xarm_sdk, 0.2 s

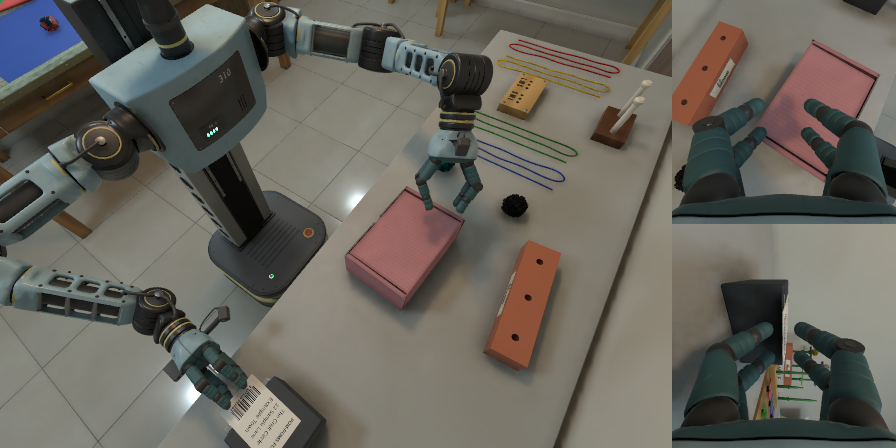R 520 -411 76, 100 -4 -7, 7 1 100, 21, tips 19 -19 131, 19 18 131, -19 19 131, -19 -19 131. L 642 71 152, 29 -57 -77, -89 -46 0, 40, tips 18 28 131, 19 -28 131, -19 -28 131, -19 28 131. Base. Camera 719 -317 688, -35 37 -86, 80 59 -7
right.set_servo_cartesian([520.5, -411.4, 76.2, 94.0, 0.5, 87.8])
right.set_gripper_position(160)
right.move_thumb(18.6, -18.9, 131.1)
right.move_index(18.6, 18.4, 130.9)
right.move_middle(-18.6, 18.9, 131.2)
right.move_ring(-18.6, -18.6, 130.9)
left.set_servo_cartesian([642.4, 70.5, 152.2, 179.9, -39.7, -62.4])
left.set_gripper_position(303)
left.move_thumb(18.3, 28.3, 131.0)
left.move_index(18.6, -27.8, 130.9)
left.move_middle(-18.6, -28.3, 131.3)
left.move_ring(-18.6, 28.2, 130.9)
base.move(0.0, 0.0, 0.0)

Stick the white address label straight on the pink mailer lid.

right.set_servo_cartesian([526.6, -411.6, 76.2, 93.9, 0.4, 87.7])
right.set_gripper_position(165)
right.move_thumb(18.6, -19.4, 131.5)
right.move_index(18.6, 18.7, 131.1)
right.move_middle(-18.6, 19.4, 131.3)
right.move_ring(-18.6, -18.7, 131.1)
left.set_servo_cartesian([642.3, 70.7, 152.6, 179.6, -40.0, -62.3])
left.set_gripper_position(306)
left.move_thumb(18.3, 28.1, 131.0)
left.move_index(18.6, -27.0, 130.9)
left.move_middle(-18.6, -28.3, 130.9)
left.move_ring(-18.6, 27.4, 131.2)
